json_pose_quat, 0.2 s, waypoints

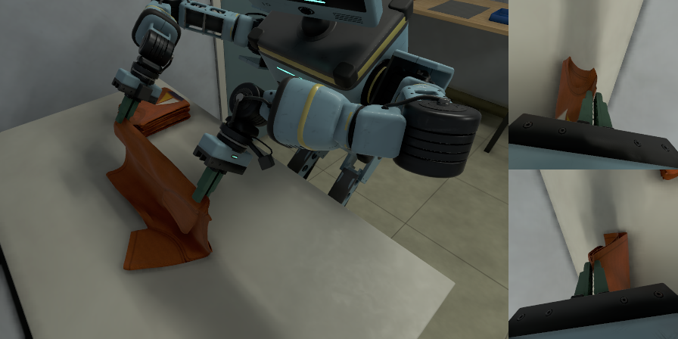R 585 -258 971, 66 0 -75, -75 0 -66, 5. L 584 119 975, 67 0 -74, 74 0 67, 4. Base. Camera 787 518 1443, -48 -56 -67, -76 66 0
{"right": {"position": [0.585, -0.258, 0.971], "rotation": [0.248, -0.663, 0.660, -0.251], "gripper": 0.005}, "left": {"position": [0.584, 0.119, 0.975], "rotation": [0.255, 0.660, 0.659, 0.254], "gripper": 0.004}, "base": [0.000, 0.000, 0.000]}

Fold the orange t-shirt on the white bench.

{"right": {"position": [0.560, -0.258, 0.945], "rotation": [0.242, -0.665, 0.662, -0.245], "gripper": 0.006}, "left": {"position": [0.559, 0.120, 0.948], "rotation": [0.247, 0.663, 0.663, 0.245], "gripper": 0.006}}
